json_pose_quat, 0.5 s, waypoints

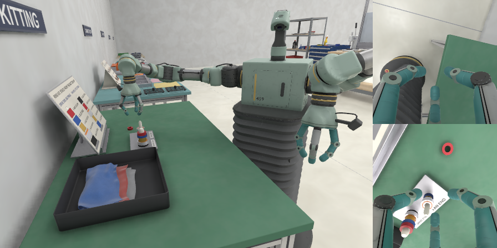R 381 -600 131, 0 0 -100, -85 52 0, 52, tips 0 -34 147, 29 17 146, -30 17 146. L 468 220 140, 17 0 -99, 99 0 17, 38, tips 0 27 146, 23 -13 146, -23 -13 146. Base. Camera 1137 245 481, -77 -53 -37, -55 83 -5
{"right": {"position": [0.381, -0.600, 0.131], "rotation": [0.001, -0.489, 0.872, 0.001], "gripper": 0.052, "thumb": [0.000, -0.034, 0.147], "index": [0.029, 0.017, 0.146], "middle": [-0.030, 0.017, 0.146]}, "left": {"position": [0.468, 0.220, 0.140], "rotation": [0.060, 0.705, 0.704, 0.062], "gripper": 0.038, "thumb": [0.000, 0.027, 0.146], "index": [0.023, -0.013, 0.146], "middle": [-0.023, -0.013, 0.146]}, "base": [0.000, 0.000, 0.000]}

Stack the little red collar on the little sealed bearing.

{"right": {"position": [0.350, -0.679, 0.096], "rotation": [0.002, -0.463, 0.886, 0.000], "thumb": [0.000, -0.033, 0.146], "index": [0.029, 0.018, 0.146], "middle": [-0.030, 0.018, 0.146]}, "left": {"rotation": [0.060, 0.705, 0.704, 0.063], "gripper": 0.037, "thumb": [0.000, 0.028, 0.146], "middle": [-0.024, -0.013, 0.146]}}
